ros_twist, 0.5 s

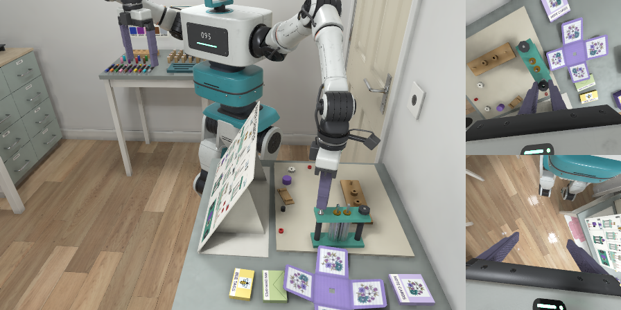R 355 -117 1167, 0 0 -100, 0 100 0, 128. L 405 636 958, 0 -1 -100, 94 34 0, 26. Base. Camera 1054 912 1539, -63 -56 -55, -65 76 -3

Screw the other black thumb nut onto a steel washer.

right_twist: {linear: {x: 0.000, y: 0.000, z: 0.000}, angular: {x: 0.00, y: 0.00, z: 0.00}}
right_gripper: {position: 0.128}
left_twist: {linear: {x: 0.001, y: -0.001, z: -0.040}, angular: {x: 0.00, y: 0.00, z: 0.00}}
left_gripper: {position: 0.022}
cmd_vel: {linear: {x: 0.000, y: 0.000}, angular: {z: 0.000}}
